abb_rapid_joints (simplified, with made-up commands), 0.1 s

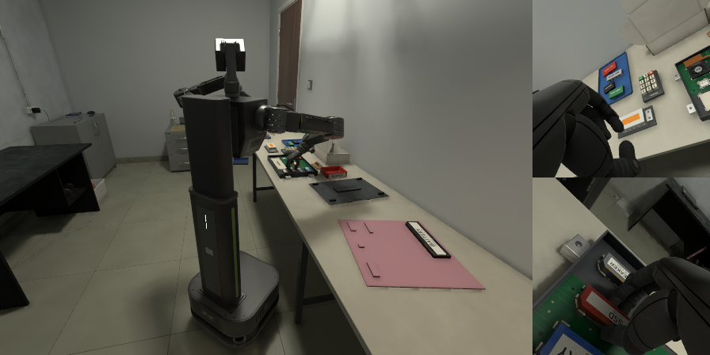R joints 79 36 -107 85 123 -67 -100, 435 -114 26, 0 0 -100, -71 70 0, 15, tips 13 25 104, 21 52 105, 6 52 104, -9 36 47, -18 35 42. L joints 101 71 -78 114 91 -74 20, 486 263 341, 0 0 -100, -90 43 0, 5, tips 15 -27 91, 15 -52 92, 5 -36 62, -8 -33 55, -17 -33 50. Torso joints 725. Base. Camera -781 -711 572, 77 49 -41, 55 -84 1
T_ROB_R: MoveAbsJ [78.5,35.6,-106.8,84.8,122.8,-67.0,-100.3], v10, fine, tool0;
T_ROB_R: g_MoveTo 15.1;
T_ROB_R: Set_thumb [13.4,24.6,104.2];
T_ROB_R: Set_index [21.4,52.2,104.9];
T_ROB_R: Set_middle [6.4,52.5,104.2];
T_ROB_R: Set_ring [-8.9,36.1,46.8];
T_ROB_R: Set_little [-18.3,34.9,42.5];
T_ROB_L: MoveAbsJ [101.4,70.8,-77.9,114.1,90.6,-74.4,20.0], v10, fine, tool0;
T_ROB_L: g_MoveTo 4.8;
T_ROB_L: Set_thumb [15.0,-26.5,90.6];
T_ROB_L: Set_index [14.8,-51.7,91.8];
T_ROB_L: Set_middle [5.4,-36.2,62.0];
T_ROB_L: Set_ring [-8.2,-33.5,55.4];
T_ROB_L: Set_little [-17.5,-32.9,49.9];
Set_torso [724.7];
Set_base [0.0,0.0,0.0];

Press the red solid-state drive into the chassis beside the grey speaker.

T_ROB_R: MoveAbsJ [76.3,34.4,-107.1,82.0,122.3,-66.4,-102.3], v150, fine, tool0;
T_ROB_R: g_MoveTo 0.3;
T_ROB_R: Set_thumb [19.7,68.4,76.2];
T_ROB_R: Set_index [15.6,28.4,94.1];
T_ROB_R: Set_middle [3.6,31.0,92.3];
T_ROB_R: Set_ring [-9.1,36.3,46.6];
T_ROB_R: Set_little [-17.9,34.9,42.4];
T_ROB_L: MoveAbsJ [101.4,70.1,-78.0,113.2,90.6,-74.6,19.8], v40, fine, tool0;
T_ROB_L: Set_thumb [15.1,-26.6,90.6];
T_ROB_L: Set_index [15.0,-51.5,92.0];
T_ROB_L: Set_middle [5.3,-36.3,62.2];
T_ROB_L: Set_little [-17.3,-32.9,50.0];
Set_torso [723.1];
Set_base [0.0,0.1,0.0];
